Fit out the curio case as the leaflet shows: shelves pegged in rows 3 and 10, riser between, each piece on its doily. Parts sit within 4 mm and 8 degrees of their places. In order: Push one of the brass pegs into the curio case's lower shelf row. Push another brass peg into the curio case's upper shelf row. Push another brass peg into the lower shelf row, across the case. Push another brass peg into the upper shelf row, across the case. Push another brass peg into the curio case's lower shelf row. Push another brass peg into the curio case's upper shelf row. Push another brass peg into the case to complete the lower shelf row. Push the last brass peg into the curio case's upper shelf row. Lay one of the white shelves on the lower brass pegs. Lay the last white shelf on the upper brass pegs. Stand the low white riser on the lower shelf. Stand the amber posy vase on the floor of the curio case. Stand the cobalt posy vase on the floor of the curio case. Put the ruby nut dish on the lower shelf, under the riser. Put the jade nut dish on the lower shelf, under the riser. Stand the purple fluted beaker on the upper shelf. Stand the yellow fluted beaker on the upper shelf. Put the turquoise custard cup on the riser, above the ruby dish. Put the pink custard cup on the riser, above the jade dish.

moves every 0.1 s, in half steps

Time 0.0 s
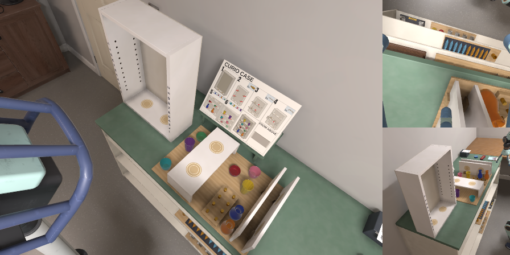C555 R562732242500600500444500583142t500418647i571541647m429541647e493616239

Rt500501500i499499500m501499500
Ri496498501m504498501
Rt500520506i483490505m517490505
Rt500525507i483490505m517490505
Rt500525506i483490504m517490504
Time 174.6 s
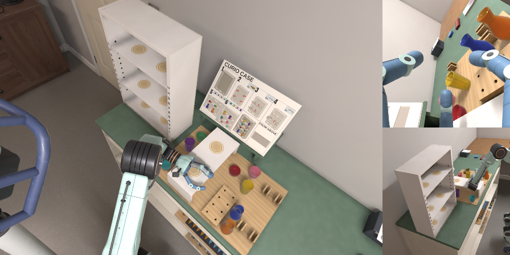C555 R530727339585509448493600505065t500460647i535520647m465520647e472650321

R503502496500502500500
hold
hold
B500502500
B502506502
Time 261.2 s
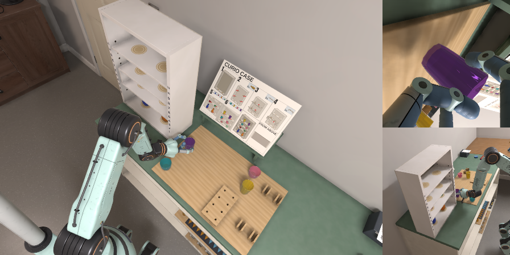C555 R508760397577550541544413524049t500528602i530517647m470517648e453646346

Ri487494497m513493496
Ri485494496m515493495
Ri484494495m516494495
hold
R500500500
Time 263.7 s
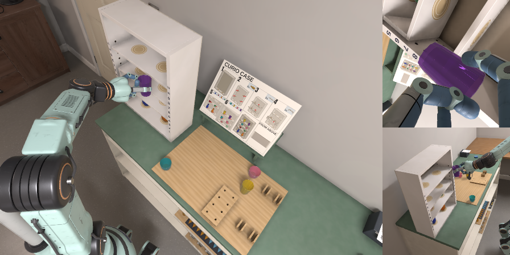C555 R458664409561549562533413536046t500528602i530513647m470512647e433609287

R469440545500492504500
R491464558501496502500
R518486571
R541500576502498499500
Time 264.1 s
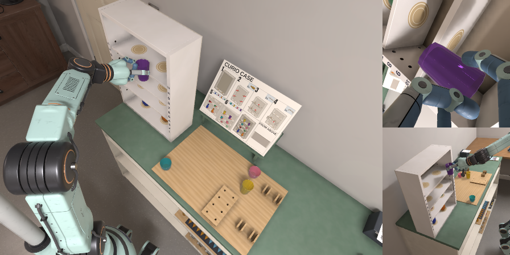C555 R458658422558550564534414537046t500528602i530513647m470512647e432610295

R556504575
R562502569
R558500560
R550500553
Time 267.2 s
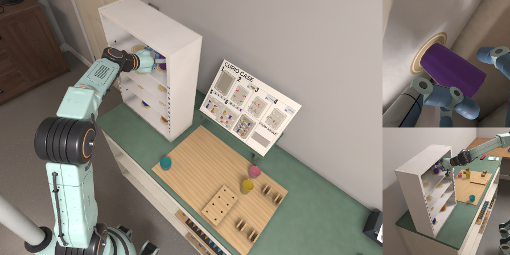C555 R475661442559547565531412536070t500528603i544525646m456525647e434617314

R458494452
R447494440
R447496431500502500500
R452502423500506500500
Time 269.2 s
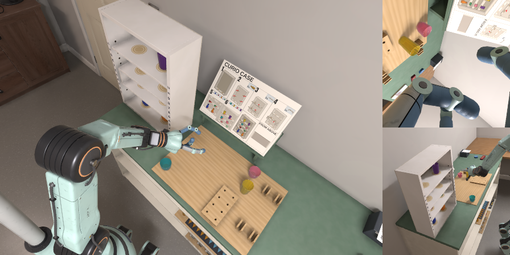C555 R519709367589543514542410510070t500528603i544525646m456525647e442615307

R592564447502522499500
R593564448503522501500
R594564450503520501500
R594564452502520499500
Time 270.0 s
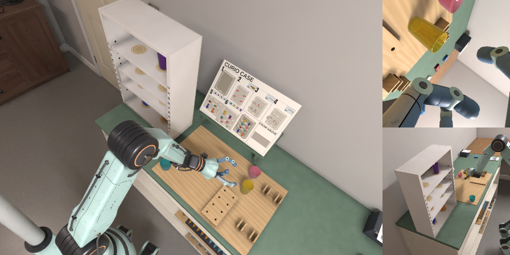C555 R558737347589544489543410495070t500528603i544525646m456525647e470634324

R537562490500504500500
R522552495
R509528500
R503508501
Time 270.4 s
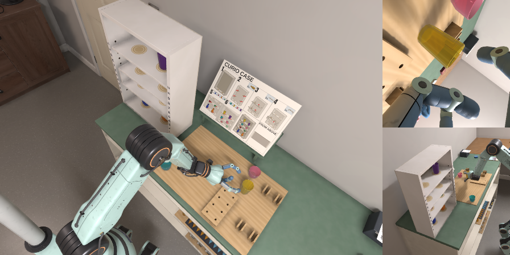C555 R564748345589544488543410494070t500528602i544525646m456525647e477643328

hold
hold
R511512499
R524524499
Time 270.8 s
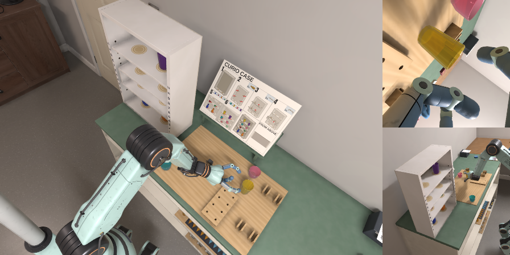C555 R564749345589544488543410494070t500528602i544525646m456525647e478644328

R534532496
R538534496
R538534496
R533532494
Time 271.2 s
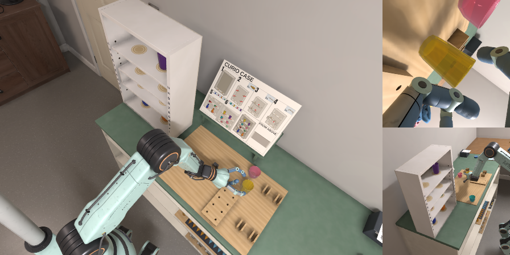C555 R573756344589544487543410494070t500528602i544525646m456525647e485651329

R527524495
R519518497
R509510500
hold
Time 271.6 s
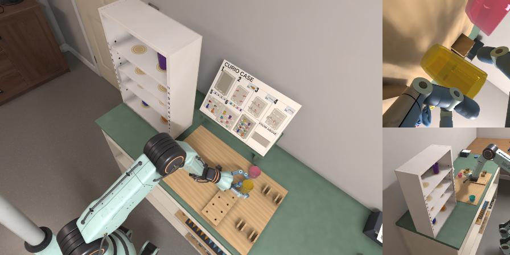C555 R577761344589544488543410494070t500528602i544525646m456525647e488656329

R500498500
hold
hold
hold
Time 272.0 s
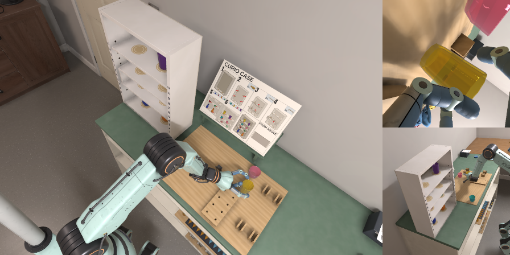C555 R577760344589544488543410494070t500528603i544525646m456525647e488655329

Ri488493500m513493500
hold
Ri488493500m513493500
Ri492496500m507496500
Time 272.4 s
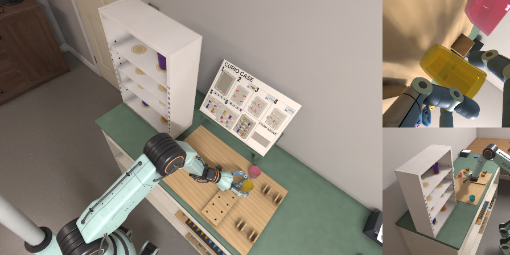C555 R577760344589544488543410494053t500528602i533519647m468519647e488655329

Rm505497500
Ri495498500m506496499
Ri493497500m509495498
Ri491496499m511494497
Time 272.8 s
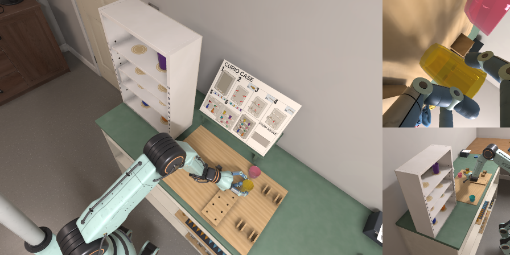C555 R577760344589544488543410494049t500528603i530517647m470517647e488655329

R500502500i489495498m512494496
Ri488495496m513494495
Ri487496496m514495495
hold
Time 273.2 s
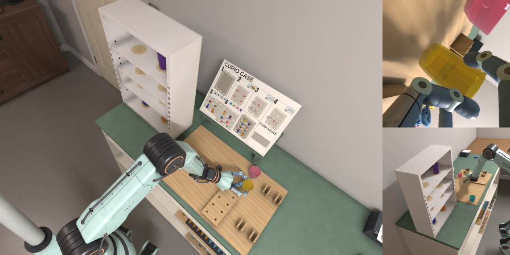C555 R577760344589543488543410494047t500528602i529516647m471515647e488655329

R500500500
R500492500
R500478500
R498454501
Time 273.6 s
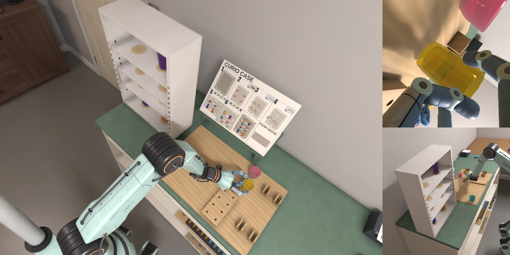C555 R577757344589544488543410494046t500528602i530514647m471513646e487653328

R495438503
R478426509499496498500
R459426516499492498500
R435432526498490496500
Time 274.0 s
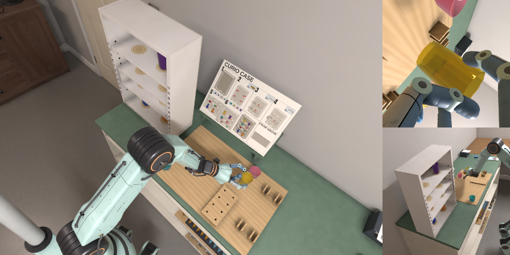C555 R570741346590543492543410496046t500528602i530514647m471513646e479642325

R415440536499488494500
R403444543499486494500
R397446545497484495500
R397446548497484495500
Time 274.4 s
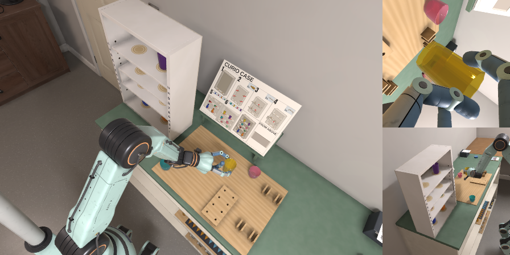C555 R549729356592539502539408502046t500528602i530514647m472513646e464630323

R398448547499484494500
R397448550500484496500
R398448552500484496500
R398446554500484496500
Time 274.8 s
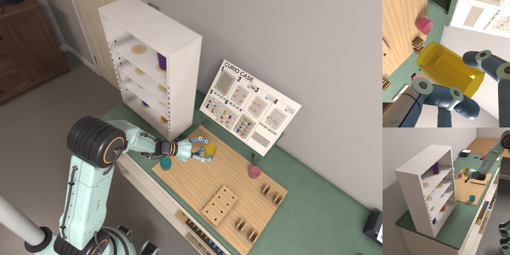C555 R526717367593535513535406507046t500528603i530514647m472513646e450622318

R399446553499484498500
R402446554499484498500
R401446557501484497500
R401446557499484498500
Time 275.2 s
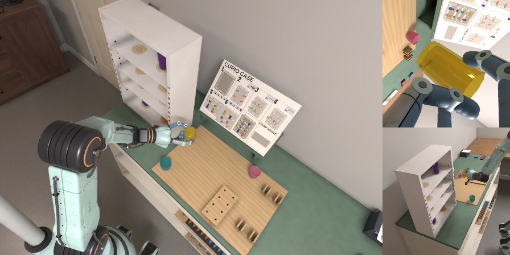C555 R504705379591534524532406511046t500528602i530514647m472512646e439616311

R402446559500484500500
R405446560500484500500
R405444560500482500500
R404444562501482502500
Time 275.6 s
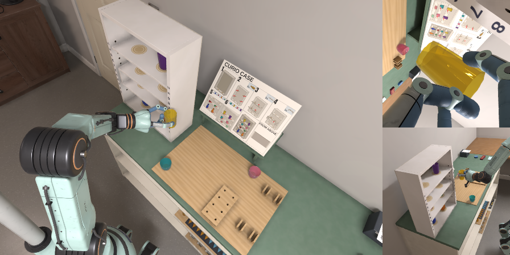C555 R483693392587534535530406515046t500528602i530514647m472512646e433613306

R403444565499482503500
R406444566499482503500
R409444564499482503500
R407444565500482504500
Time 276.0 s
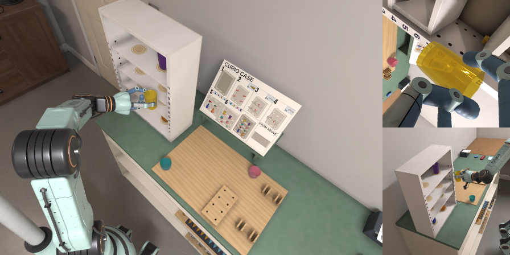C555 R462681406581536546530407520046t500528602i530514647m472512646e430613305

R408444567500482504500
R409444569499480503500
R411444568499480503500
R414442569498478505500
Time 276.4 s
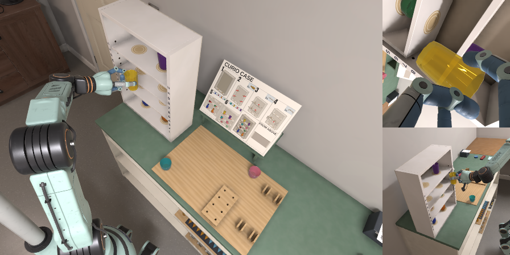C555 R442669421573539556530408526046t500528602i530514647m472512646e426614308

R415444570498478505500
R419448575498480505500
R431458576500480504500
R457472578499484503500
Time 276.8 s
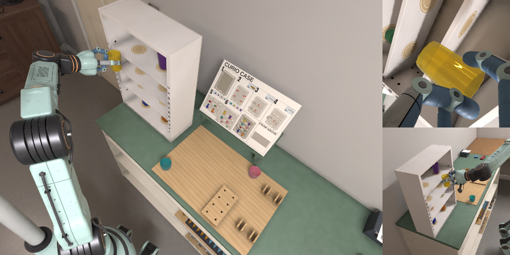C555 R425659437563543565530410532046t500528602i530514647m472512646e421618316

R485484581499490503500
R517496586
R542504582502496499500
R557504577
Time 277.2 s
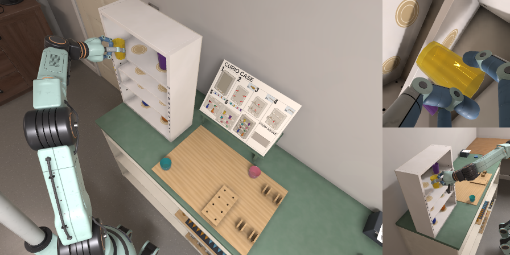C555 R430658455560545567529410534046t500528602i530514647m472512646e418625328

R563502571
R559502562
R552502554
R541502542
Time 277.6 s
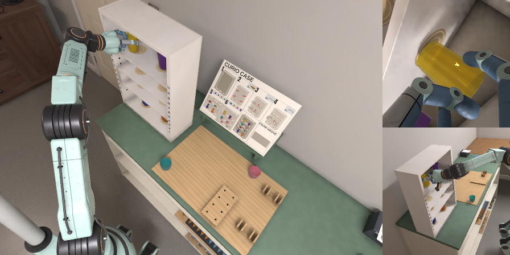C555 R441658468560545567529410533046t500528603i530514647m472512646e420634340

R531500529
R514500515502500499500
hold
hold
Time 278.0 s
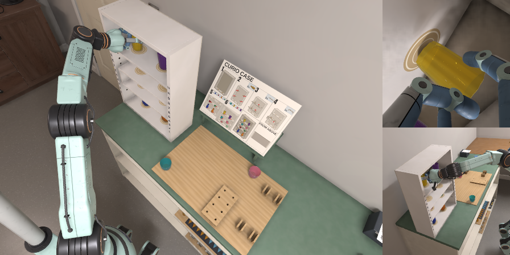C555 R444659471560544567529410533046t500528602i530514647m472512646e421638343

hold
R504504500502500495500
R507508501504500491500
R504510500504500494500
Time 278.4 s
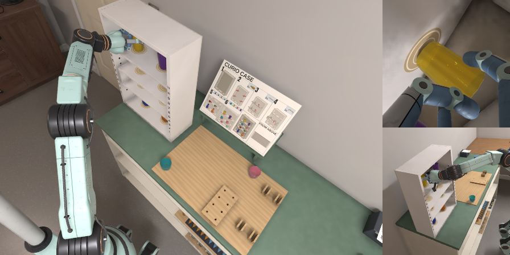C555 R445660471561540568526409531046t500528602i530514647m472512646e421637343

R502508499
R502506499
hold
hold
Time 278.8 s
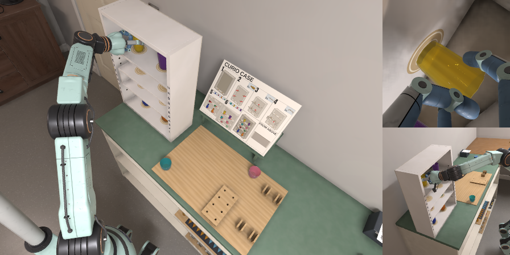C555 R445661471562540568525408531046t500528602i530514647m472512646e421637342

hold
Ri513507501m488507501
Ri514508501m487508501
Ri515509501m485508501
